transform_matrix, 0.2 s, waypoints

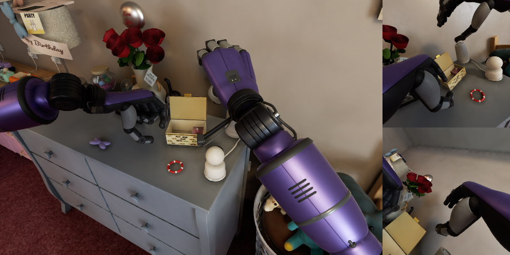R 904 128 272, 68 53 -51, 31 42 85, 90, tips 26 24 218, 37 140 220, 7 140 219, -22 141 213, -48 144 191. L 753 272 92, 16 -34 -93, -97 13 -21, 27, tips 27 -40 204, 30 -111 198, 11 -76 129, -17 -71 116, -37 -68 104. Camera 232 -207 644, 67 42 -61, 49 -87 -6
right matrix: -0.662 0.314 0.681 0.904 0.740 0.418 0.527 0.128 -0.119 0.853 -0.509 0.272; gripper: 0.090; thumb: 0.026 0.024 0.218; index: 0.037 0.140 0.220; middle: 0.007 0.140 0.219; ring: -0.022 0.141 0.213; little: -0.048 0.144 0.191
left matrix: -0.195 -0.968 0.157 0.753 -0.931 0.132 -0.341 0.272 0.309 -0.213 -0.927 0.092; gripper: 0.027; thumb: 0.027 -0.040 0.204; index: 0.030 -0.111 0.198; middle: 0.011 -0.076 0.129; ring: -0.017 -0.071 0.116; little: -0.037 -0.068 0.104

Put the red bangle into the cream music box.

right matrix: -0.706 0.338 0.623 0.923 0.701 0.459 0.545 0.086 -0.102 0.821 -0.561 0.296; index: 0.036 0.140 0.219
left matrix: -0.324 -0.939 0.111 0.743 -0.916 0.282 -0.285 0.248 0.237 -0.195 -0.952 0.091; gripper: 0.013; thumb: 0.030 -0.052 0.196; index: 0.031 -0.106 0.198; middle: 0.011 -0.076 0.130; little: -0.037 -0.069 0.104
